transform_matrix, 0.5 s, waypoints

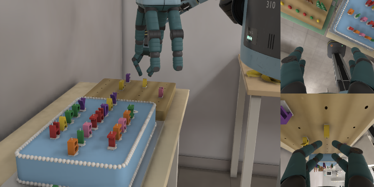R 311 -509 959, 24 54 -81, -92 40 0, 22, tips 19 -19 131, 19 19 131, -19 19 131, -19 -19 131. L 451 223 1185, 0 0 -100, 0 -100 0, 112, tips 19 66 131, 19 -66 131, -19 -66 131, -19 66 131. Base. Camera 603 815 1314, -19 -93 -31, -98 20 1
right matrix: -0.323 -0.917 0.236 0.311 -0.740 0.400 0.541 -0.509 -0.590 0.000 -0.808 0.959; gripper: 0.022; thumb: 0.019 -0.019 0.131; index: 0.019 0.019 0.131; middle: -0.019 0.019 0.131; ring: -0.019 -0.019 0.131
left matrix: 1.000 0.000 -0.002 0.451 0.000 -1.000 0.001 0.223 -0.002 -0.001 -1.000 1.185; gripper: 0.112; thumb: 0.019 0.066 0.131; index: 0.019 -0.066 0.131; middle: -0.019 -0.066 0.131; ring: -0.019 0.066 0.131
base: 0.000 0.000 0.000

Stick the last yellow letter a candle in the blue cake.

right matrix: -0.333 -0.913 0.237 0.313 -0.737 0.408 0.538 -0.510 -0.588 0.005 -0.809 0.932; gripper: 0.010; thumb: 0.019 -0.014 0.131; index: 0.019 0.013 0.131; middle: -0.019 0.014 0.131; ring: -0.019 -0.014 0.131
left matrix: 1.000 0.000 -0.002 0.452 0.000 -1.000 0.002 0.224 -0.002 -0.002 -1.000 1.185
base: 0.000 0.000 0.001
